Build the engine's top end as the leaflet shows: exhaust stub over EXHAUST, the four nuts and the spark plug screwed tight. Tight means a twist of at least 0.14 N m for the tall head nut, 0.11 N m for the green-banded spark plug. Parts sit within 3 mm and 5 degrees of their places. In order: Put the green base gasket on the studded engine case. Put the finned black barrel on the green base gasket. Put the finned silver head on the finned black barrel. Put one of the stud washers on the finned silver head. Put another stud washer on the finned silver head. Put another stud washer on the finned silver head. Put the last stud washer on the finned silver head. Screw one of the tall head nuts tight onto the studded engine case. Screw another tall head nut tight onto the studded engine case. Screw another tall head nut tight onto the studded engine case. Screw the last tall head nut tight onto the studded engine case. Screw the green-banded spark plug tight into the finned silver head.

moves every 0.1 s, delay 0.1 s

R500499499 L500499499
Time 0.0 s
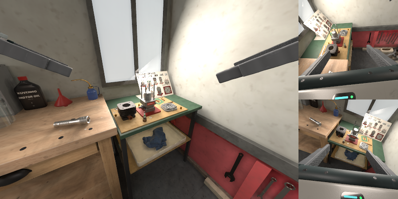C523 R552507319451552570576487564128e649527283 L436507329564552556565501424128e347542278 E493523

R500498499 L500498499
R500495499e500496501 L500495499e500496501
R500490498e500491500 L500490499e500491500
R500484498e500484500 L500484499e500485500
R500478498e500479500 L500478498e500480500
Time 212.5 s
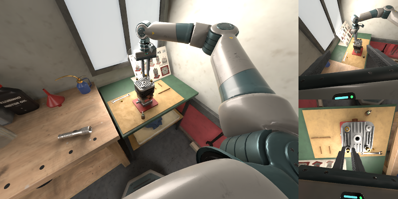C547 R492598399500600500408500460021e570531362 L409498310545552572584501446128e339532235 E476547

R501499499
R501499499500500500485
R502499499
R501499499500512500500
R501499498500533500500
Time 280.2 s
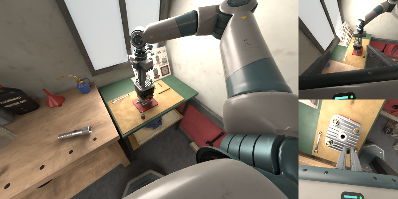C547 R488599375500600500571500430012e569513357 L409498310545552572584501446128e339533235 E476547

hold
R501499499500504500500
hold
R501499499500499500500
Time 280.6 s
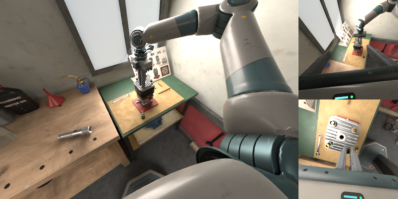C547 R488599375500600500567500425012e569513357 L409498310545552572584501446128e339533235 E476547

hold
hold
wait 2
R501499499500502500500
R501499499500504500500
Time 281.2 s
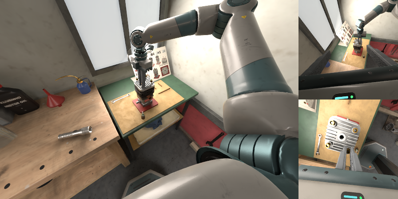C547 R488599375500600500567500426012e569513357 L409498310545552572584501446128e339533235 E476547

hold
hold
hold
R501499499500502500500
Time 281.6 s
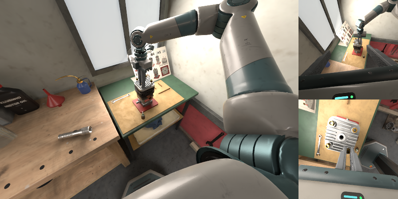C547 R488599375500600500565500424012e569513357 L409498310545552572584501446128e339533235 E476547

hold
hold
R501499499500501500514
R501499499500501500509
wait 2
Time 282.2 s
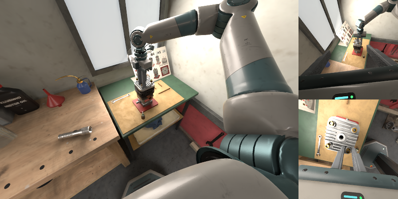C547 R488599375500600500565500424026e569513357 L409498310545552572584501446128e339533235 E476547

hold
hold
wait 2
R501485498500498500500
R501473495500493500500
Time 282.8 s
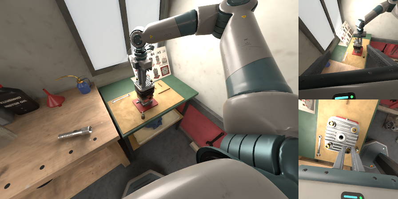C547 R488599375500600500564500423021e569512357 L409498310545552572584501446128e339533235 E476547

R501470487500480501500
R501476478500467501500
R501484472500457500500
R501489470500453500503e503499499
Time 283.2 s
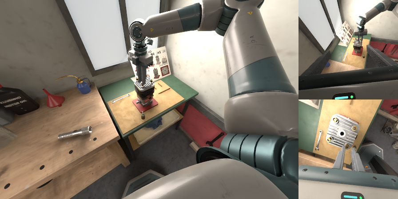C547 R487591371500600500581500441021e571510356 L409498310545552572584501446128e339533235 E476547

R501493470500451500500
R500496471500451500500
R501500473500451500500
R501503476500450500500
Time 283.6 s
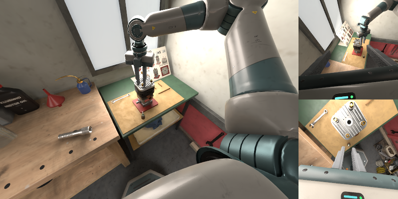C547 R487589362500600501600500492024e572510356 L409498310545552572584501446128e339533235 E476547

R501507479499450500500
R501511483499450500500e498513505
R501515486500451500503
R501518488500451500500
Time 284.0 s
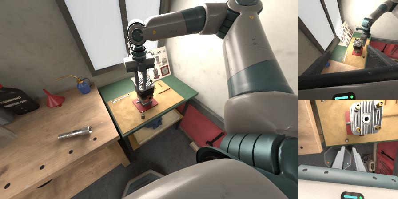C547 R487591355500600500588500547024e572514357 L409498310545552572584501446128e339533235 E476547

R501521490500450500500
R501523492500450500500
R501526494500450500500e497523508
R501528496500451500500e497522507
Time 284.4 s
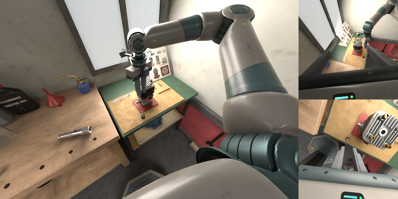C547 R487598352500600500550500587027e571521360 L409498310545552572584501446128e339532235 E476547

R501529497500451500500e497523507
R501530498499450500503e496522506
R501531498500450500500
R501531499500450500500
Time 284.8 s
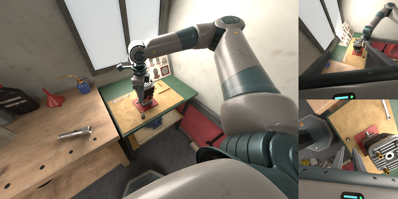C547 R487608352500600500496500600027e570528362 L409498310545552572584501446128e339533235 E476547

R501531498500450500500
R501531498500450501504
R501531498500451501500e498522504
R502531499500451500500e495518503
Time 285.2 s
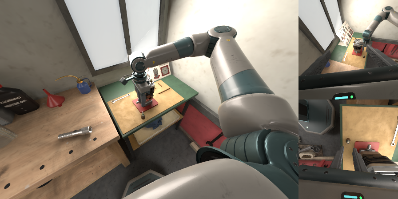C547 R487619351500600500443500582031e570536363 L409498310545552572584501446128e339533235 E476547

R501531499500451500500
R501531499500450500500
R501532498500451500500
R501533498500453500500
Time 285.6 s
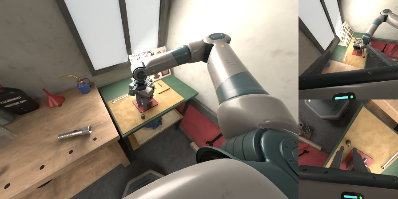C547 R487629351501600500408501540031e569542364 L409498310545552572584501446128e340533235 E476547

R501537498500461500500
R501538499500471501500e495522502
R501529499500482500500e495515501
hold
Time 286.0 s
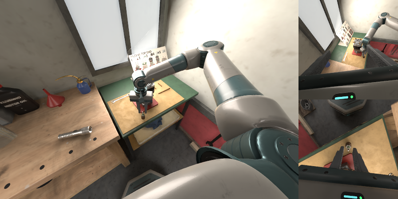C547 R487642351501600499400501499031e567549365 L409498310545552572584501446128e339533235 E476547

hold
R501501499
hold
hold
R501499499
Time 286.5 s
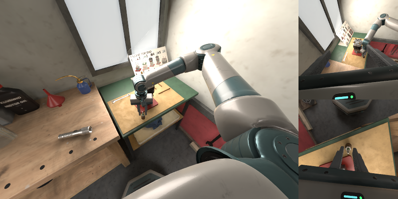C547 R487644351501600500400501494031e566550365 L409498310545552572584501446128e339533235 E476547

hold
R500501500500500501500
R500503501
R500505501
R501506500
R501507500
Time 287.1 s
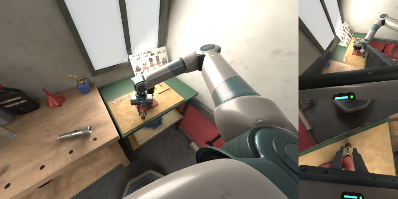C547 R487646351500600500400500494031e567551365 L409498310545552572584501446128e339533235 E476547

R501507499
R501506500
R501506499
R500506499
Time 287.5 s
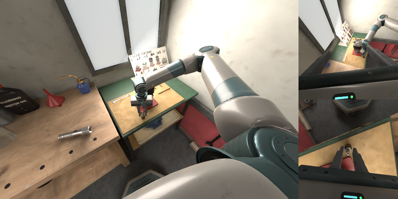C547 R487648351500600500400500493031e566552365 L409498310545552572584501446128e339533235 E476547

R500506499
hold
R501502500
hold
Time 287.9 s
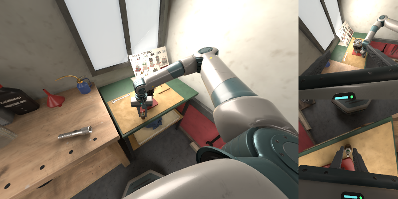C547 R487650351500600500400500494031e566553365 L409498310545552572584501446128e339533235 E476547

hold
hold
R501499499501501500481
hold
hold
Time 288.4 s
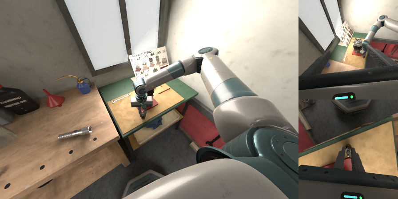C547 R487650351500600500400500494019e566553365 L409498310545552572584501446128e339533235 E476547

hold
R501495499500500500492
R501486499
R501477500
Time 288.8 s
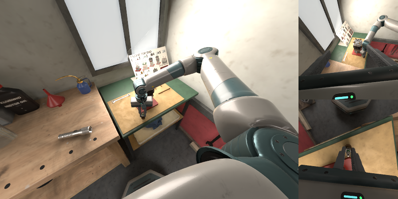C547 R487649351500600500400500494019e566553365 L409498310545552572584501446128e339533235 E476547

R501470500500499500500
R501461499500496500500
R501451499500492500500e505470498
R501442500500487500500e507465497
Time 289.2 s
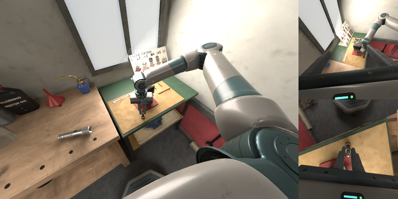C547 R487637351500600501400500491019e568546364 L409498310545552572584501446128e339533235 E476547

R501435500499483500500e505460495
R501432500499481500500
R500430500500480500500
R501430501500479500500
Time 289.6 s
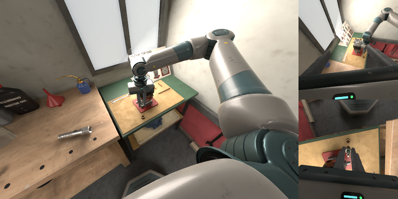C547 R487615352499600500404499471019e571533362 L409498310545552572584501446128e339533235 E476547

R501430503500479500500
R502431507500478499500e503468492
R502432512500476499500e502470492
R503440523500475500500e502476493
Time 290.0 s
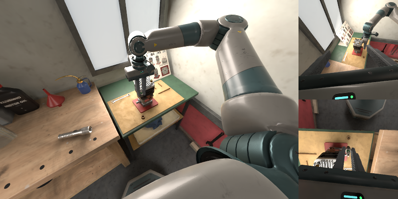C547 R487593354499600500415500448019e572522360 L409498310545552572584501446128e339533235 E476547

R504454537500475500500e502488496
R506472551500476500500e500500500
R507490561500477500500e497509503
R507504563501479500500e495514505
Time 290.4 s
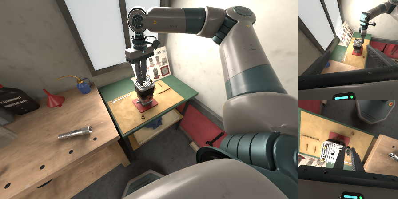C547 R488582368499600499432499427019e573520359 L409498310545552572584501447128e339533235 E476547

R507516560501481500500e494517506
R506523549502485500500
R505528533502490500500
R503525518502494500500
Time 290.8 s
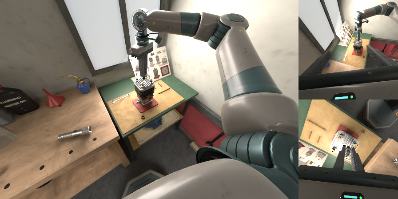C547 R490588385500600499446499416019e572526360 L409498310545552572584501447128e339533235 E476547

hold
R501507502
hold
hold
